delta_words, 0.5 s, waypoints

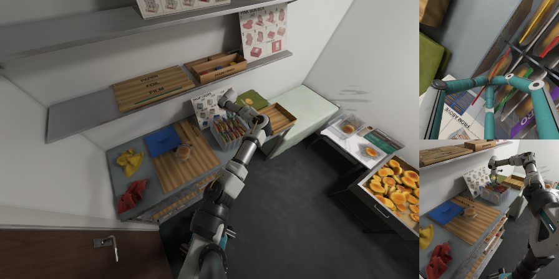R 211 916 831, 25 95 19, -83 31 -47, 3, tips 0 -7 200, 7 5 199, -6 5 199. Base. Head -68 56. Camera 1054, 0 84 55, 100 0 0

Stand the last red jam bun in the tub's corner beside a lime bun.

R left 2 down 4 near 2 tipaway 0 close 1t500502499i499499500m500499501 B500500500 E501500
